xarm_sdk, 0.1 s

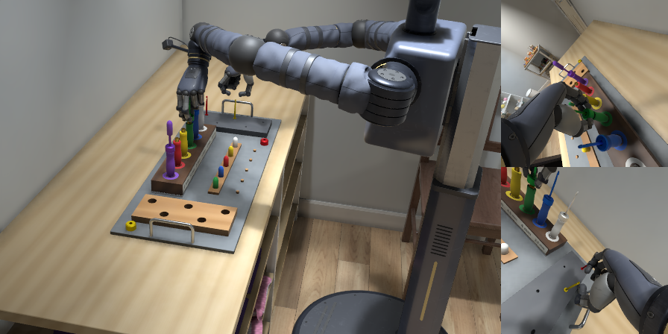R 596 -175 103, 11 6 -99, 87 47 12, 13, tips 17 27 106, 18 66 108, 6 44 74, -10 40 66, -21 39 59. L 612 97 148, -7 -1 -100, 11 -99 0, 17, tips 15 -29 124, 24 -61 125, 6 -62 125, -10 -43 56, -22 -42 51. Base. Camera -101 1437 854, 32 -81 -50, -92 -39 5
right.set_servo_cartesian([596.0, -174.9, 103.0, 172.9, -0.1, 118.4])
right.set_gripper_position(117)
right.move_thumb(17.4, 26.9, 106.1)
right.move_index(17.7, 66.3, 108.0)
right.move_middle(5.8, 43.8, 74.4)
right.move_ring(-9.5, 39.9, 66.0)
right.move_little(-21.0, 39.0, 59.4)
left.set_servo_cartesian([612.0, 97.1, 147.6, 179.8, 4.3, 6.4])
left.set_gripper_position(154)
left.move_thumb(15.0, -29.2, 124.1)
left.move_index(24.1, -60.8, 125.1)
left.move_middle(6.5, -62.2, 125.4)
left.move_ring(-10.3, -42.6, 56.3)
left.move_little(-21.8, -41.6, 51.2)
base.move(0.0, 0.0, 0.0)

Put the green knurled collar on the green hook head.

right.set_servo_cartesian([596.3, -174.6, 103.0, 172.9, 0.0, 118.4])
right.set_gripper_position(116)
right.move_thumb(16.9, 26.2, 106.9)
right.move_index(17.7, 66.3, 107.9)
right.move_middle(6.2, 43.8, 74.1)
right.move_ring(-9.6, 39.9, 65.8)
right.move_little(-21.2, 39.5, 59.1)
left.set_servo_cartesian([610.7, 98.7, 147.0, 179.9, 4.3, -13.0])
left.set_gripper_position(21)
left.move_thumb(15.6, -36.7, 122.1)
left.move_index(23.1, -57.8, 124.3)
left.move_middle(6.5, -56.6, 123.3)
left.move_ring(-10.5, -42.5, 55.4)
left.move_little(-21.2, -40.8, 51.9)
